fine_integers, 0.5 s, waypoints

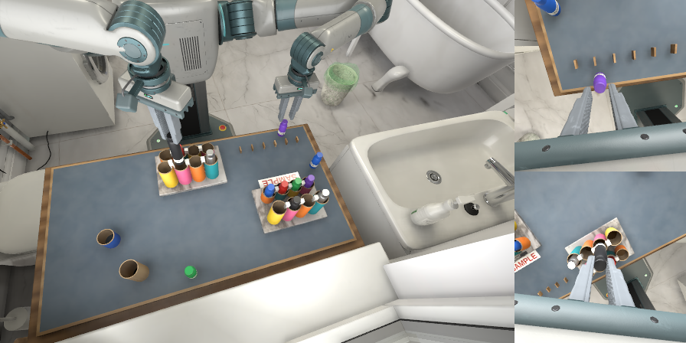R 505 -76 267, 0 0 -100, -65 -76 0, 21. L 402 311 116, 0 0 -100, -5 -100 0, 30. Base. Camera 901 -46 778, -42 24 -88, 32 94 11
50487,-7553,26723,-29436,10969,-4,2073,40247,31112,11597,31399,-822,-70,3014,0,0,0

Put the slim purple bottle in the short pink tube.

50391,-7524,20673,-29430,10965,2,1152,40551,31046,9082,31410,-824,-70,3014,0,4,0
